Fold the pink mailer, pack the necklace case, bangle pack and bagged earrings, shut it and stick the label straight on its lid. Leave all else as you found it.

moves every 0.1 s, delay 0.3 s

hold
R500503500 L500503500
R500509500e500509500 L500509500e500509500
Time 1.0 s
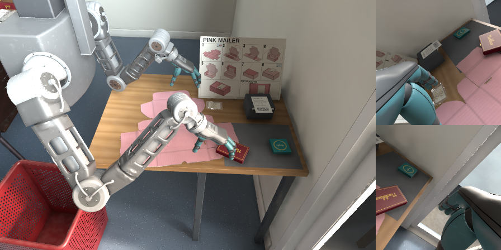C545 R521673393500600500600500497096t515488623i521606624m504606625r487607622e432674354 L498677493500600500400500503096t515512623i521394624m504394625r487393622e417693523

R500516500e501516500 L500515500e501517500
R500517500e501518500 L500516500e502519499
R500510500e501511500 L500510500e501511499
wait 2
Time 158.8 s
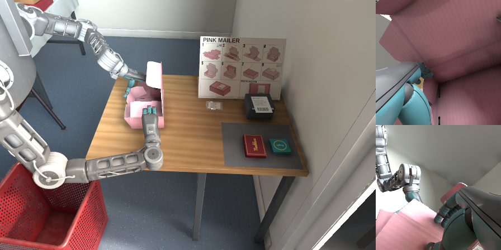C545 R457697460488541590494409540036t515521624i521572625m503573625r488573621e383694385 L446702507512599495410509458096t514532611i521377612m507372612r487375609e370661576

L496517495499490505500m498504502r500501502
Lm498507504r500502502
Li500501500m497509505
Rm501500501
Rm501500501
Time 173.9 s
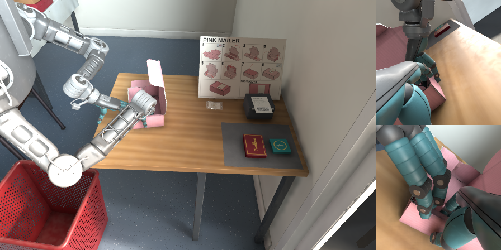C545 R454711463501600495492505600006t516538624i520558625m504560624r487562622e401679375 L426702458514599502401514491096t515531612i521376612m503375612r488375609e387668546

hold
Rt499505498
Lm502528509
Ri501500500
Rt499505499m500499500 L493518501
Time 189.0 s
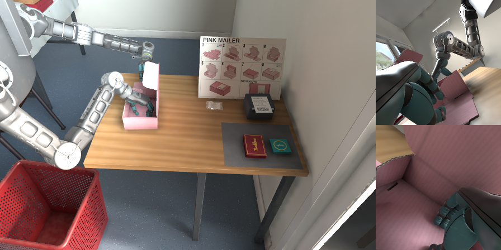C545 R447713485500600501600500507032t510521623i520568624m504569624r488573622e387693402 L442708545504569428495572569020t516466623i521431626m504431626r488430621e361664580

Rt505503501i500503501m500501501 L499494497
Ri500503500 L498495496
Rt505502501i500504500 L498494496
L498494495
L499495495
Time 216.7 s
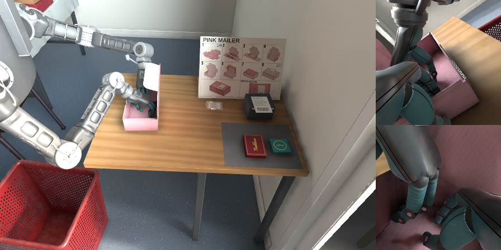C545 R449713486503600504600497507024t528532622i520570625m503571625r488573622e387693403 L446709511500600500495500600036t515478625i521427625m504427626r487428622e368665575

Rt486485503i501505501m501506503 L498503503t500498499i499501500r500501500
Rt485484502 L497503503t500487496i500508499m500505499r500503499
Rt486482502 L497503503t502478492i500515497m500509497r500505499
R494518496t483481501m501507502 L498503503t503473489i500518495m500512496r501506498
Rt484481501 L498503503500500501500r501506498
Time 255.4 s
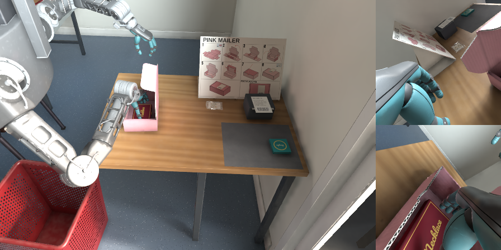C545 R446704483524597501494500600096t515485622i521606624m504607625r488608621e414681375 L448669548500600500400500509036t515478624i521428626m504428625r487428622e348626602

R497480465t500501500i500499500
R498491453
R499497446
R499498445
R499498445
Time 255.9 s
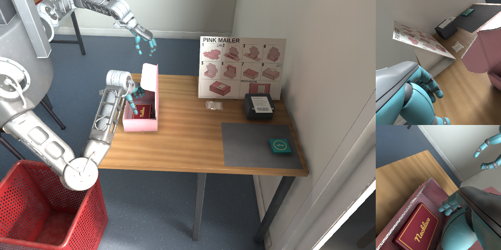C545 R444690468524597501494501600096t515492624i521603625m504603625r488604622e414675364 L448669548500600500400500509036t515478624i521428626m504428625r487428622e348626602

R499498445
R500499445
R502499447500501500500
R509499454500505500500
R518498462501510501500
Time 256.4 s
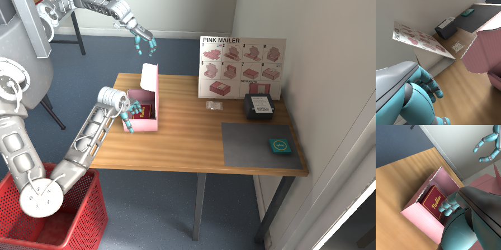C545 R444689439524597501494501600096t515491624i521603625m504603625r488604622e399662337 L448669548500600500400500509036t515478624i521428626m504428625r487428622e348626602

R531499472502517502500
R541499480502522503500
R546500485503525503500
R547499486503526502500
R547499485503526502500
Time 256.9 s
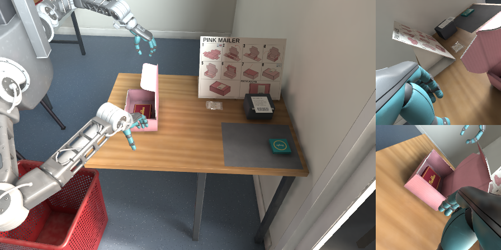C545 R456689421521598498517499599096t515491624i521603625m504603625r488604622e391650327 L448669548500600500400500509036t515478624i521428626m504428625r487428622e348626602

R548499485503526502500
R548499486503527502500
R548499486502527502500
R547499486502526502500
R548499486503526502500
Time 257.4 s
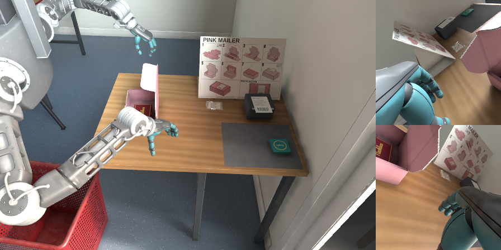C545 R481689414514599495560495580096t515491624i521603625m504603625r488604622e398657334 L448669548500600500400500509036t515478624i521428626m504428625r487428622e348626602

R548500485503526502500
R548500485503526502500
R547499486502526502500
R547499486502526502500
R548499486502526502500
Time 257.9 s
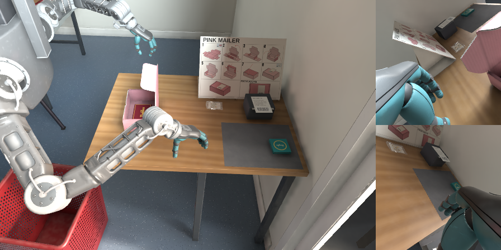C545 R504688407507600495588496548096t515491624i521603625m504603625r488604622e408662343 L448669548500600500400500509036t515478624i521428626m504428625r487428622e348626602

R548499485502526502500
R548499485502526501500
R545499486502525501500
R528500492501516501500
R510500498500506500500
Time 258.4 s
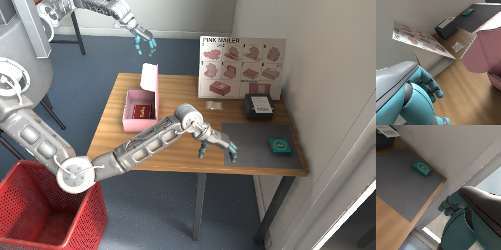C545 R528688400500600498600500503096t515491624i521603625m504603625r488604622e423662359 L448669548500600500400500509036t515478624i521428626m504428625r487428622e348626602

hold
hold
hold
hold
B503499502
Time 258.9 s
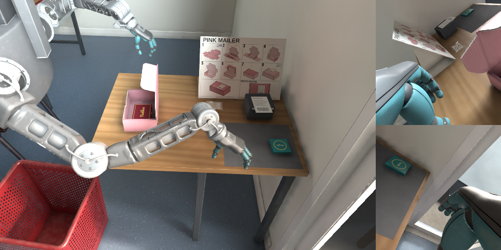C545 R538688397499600500599501484096t515491623i521603625m504603625r488604622e431657369 L448669548500600500400500509036t515478624i521428626m504428625r487428622e348626602

R500500500 B513498506
B527496513
B540493519
B551490525
B558489528
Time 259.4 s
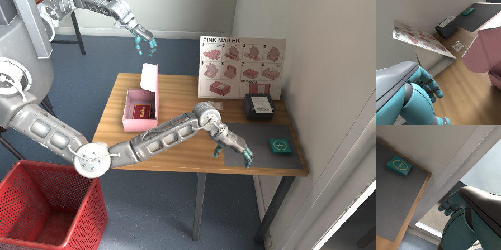C545 R543689401499600500599501486096t515491623i521603625m504603625r488604622e437657371 L451670550500600500400500507036t515478624i521428626m504428625r487428622e351626602

B562487530
B561485530
B557485528
B549486525
B538488520
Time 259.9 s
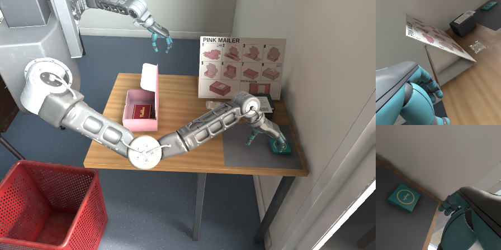C545 R575688418499600500600501495096t515491623i521603625m504603625r488604622e467657377 L470669558500600500400500498036t515478624i521428626m504428625r487428622e363626600

B524492513
B509497506
hold
hold
hold
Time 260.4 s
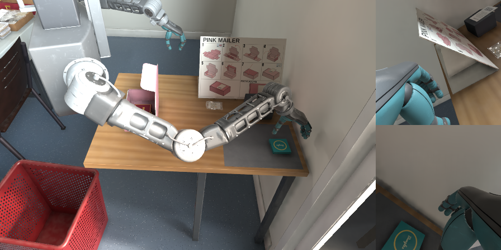C545 R600687431499600500600501502096t515491624i521603625m504603625r488604622e499657384 L485669563500600500400500491036t515478624i521428626m504428625r487428622e376626598

hold
hold
hold
R501509503
R503518505500500499500
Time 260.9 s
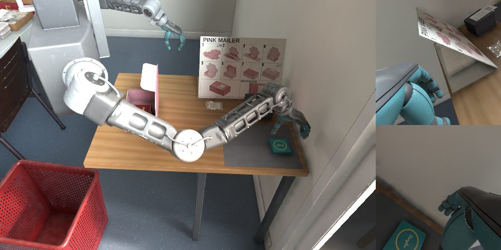C545 R599688431499600500600501502096t515491623i521603625m504603625r488604622e498657384 L483669563500600500400500491036t515478624i521428626m504428625r487428622e375626598

R502526505
R500527502
R499518500
hold
hold
